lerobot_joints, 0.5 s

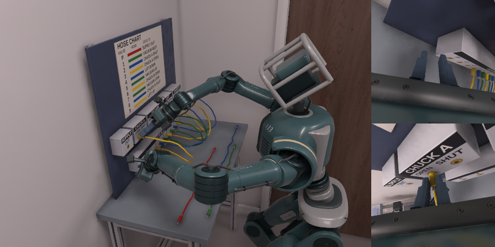R joints 112 5 -100 76 -106 48 -82, 604 131 1050, 68 44 -59, 3 -81 -58, 12. L joints 114 54 -122 102 -101 26 -110, 602 205 924, 68 -39 -63, -1 -85 52, 23. Torso joints 283. Base. Camera 69 1068 1618, 32 -84 -44, -94 -33 -5
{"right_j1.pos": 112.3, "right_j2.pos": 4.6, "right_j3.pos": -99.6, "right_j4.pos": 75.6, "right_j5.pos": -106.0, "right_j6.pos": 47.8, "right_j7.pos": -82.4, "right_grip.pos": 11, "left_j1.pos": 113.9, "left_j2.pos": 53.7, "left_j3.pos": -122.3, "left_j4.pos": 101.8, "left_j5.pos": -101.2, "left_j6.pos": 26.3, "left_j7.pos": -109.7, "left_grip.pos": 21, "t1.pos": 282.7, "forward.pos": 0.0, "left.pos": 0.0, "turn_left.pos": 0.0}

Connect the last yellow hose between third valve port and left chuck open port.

{"right_j1.pos": 112.3, "right_j2.pos": 4.6, "right_j3.pos": -99.6, "right_j4.pos": 75.6, "right_j5.pos": -106.0, "right_j6.pos": 47.8, "right_j7.pos": -82.4, "right_grip.pos": 20, "left_j1.pos": 113.9, "left_j2.pos": 53.7, "left_j3.pos": -122.3, "left_j4.pos": 101.8, "left_j5.pos": -101.2, "left_j6.pos": 26.3, "left_j7.pos": -109.7, "left_grip.pos": 21, "t1.pos": 282.8, "forward.pos": 0.2, "left.pos": -0.1, "turn_left.pos": 0.0}
